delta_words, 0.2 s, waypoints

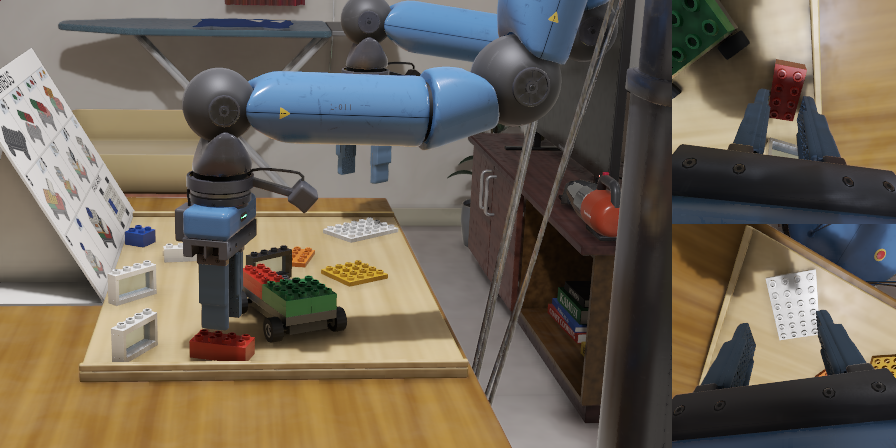R 49 378 1639, 0 100 0, 66 0 -75, 62. L -113 419 1131, 1 100 0, -25 0 -97, 30. Base. Camera 482, 1 27 96, 100 -2 0

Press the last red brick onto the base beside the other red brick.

R right 0 L right 1 tipaway 0 B500500500
